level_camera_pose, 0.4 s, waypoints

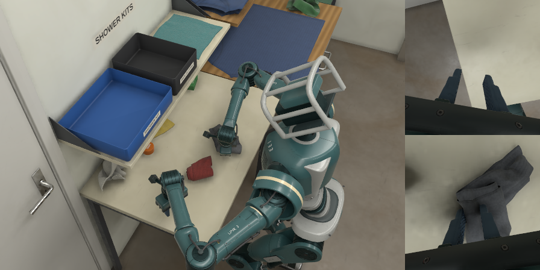R 91 1452 1179, 4 91 41, 6 -42 91, 26. L -124 1367 818, -4 100 6, 76 0 64, 38. Base. Camera 2255, -1 76 65, 100 1 0
R523863545504591541506458591026 L469842454496600506576500564038 B500500500

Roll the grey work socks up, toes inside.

R523864545504591541506459591026
